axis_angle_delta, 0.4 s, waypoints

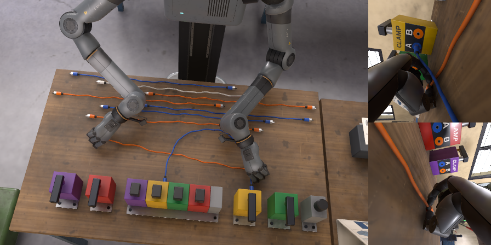R 514 -365 6, -4 -68 -73, 93 -29 22, 3, tips 17 31 108, 25 57 110, 6 44 75, -13 40 67. L 592 274 6, 14 68 -72, -97 -4 -23, 3, tips 17 -31 107, 25 -56 109, 6 -44 75, -13 -40 66. Base. Camera 992 -3 1234, -43 -2 -90, -10 99 2

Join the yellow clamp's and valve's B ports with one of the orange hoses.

right position: 0.3 1.5 2.0; rotation: 0.16 -0.07 0.98 5.1; gripper: 0.0; thumb: 0.3 1.5 -0.8; index: -0.1 -1.5 -1.0; middle: 0.0 0.0 -0.3; ring: 0.0 0.0 -0.3
left position: 0.1 -0.6 1.2; rotation: 0.27 0.26 -0.93 5.7; gripper: 0.0; thumb: 0.3 -1.9 -0.9; index: -0.2 1.9 -1.2; middle: 0.0 0.0 -0.5; ring: 0.0 0.0 -0.5
